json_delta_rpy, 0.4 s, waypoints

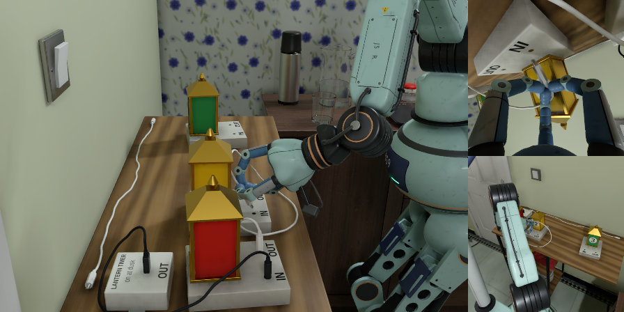R 484 330 82, 80 -29 -53, 60 45 66, 3, tips 0 -12 132, 12 6 133, -3 1 133. Base. Camera 519 1136 493, -3 -92 -40, -100 3 1

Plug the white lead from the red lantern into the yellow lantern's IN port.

{"arm": {"position": {"x": -1.5, "y": 4.1, "z": -6.2}, "rotation": {"roll": 0.0, "pitch": 0.5, "yaw": 0.0}, "grip": 0.00, "thumb": {"thumb_x": 0.0, "thumb_y": 1.7, "thumb_z": -1.1}, "index": {"index_x": -4.8, "index_y": -1.3, "index_z": -2.2}, "middle": {"middle_x": 4.4, "middle_y": -1.6, "middle_z": -3.2}}, "base": {"forward": 0.1, "left": 0.1, "turn_left": 0.0}}
